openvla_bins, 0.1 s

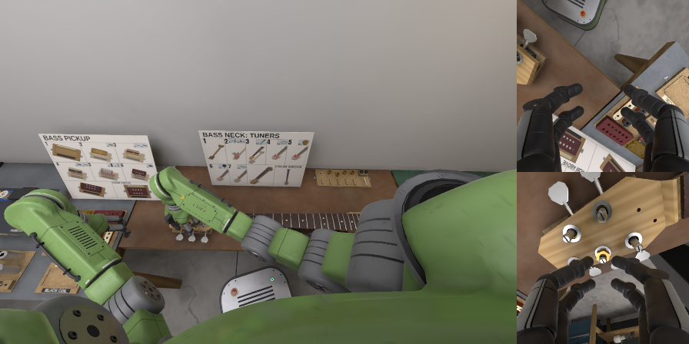R -277 205 708, -9 69 72, 90 37 -24, 24, tips 18 -20 147, 18 20 147, -18 19 146, -18 -19 146. L -492 222 631, 0 54 84, -78 53 -34, 55, tips 19 36 147, 18 -36 147, -18 -36 147, -18 35 147. Base. Head -16 57. Camera 786, 0 -54 -84

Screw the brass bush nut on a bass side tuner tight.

131 129 128 128 106 94 47 128 128 128 128 128 128 128 128 128 128 128 128 128 128 128 128 128 128 112 128 128 128 128 128 128 128 128 128 128 128 128 128 128 128 128 128
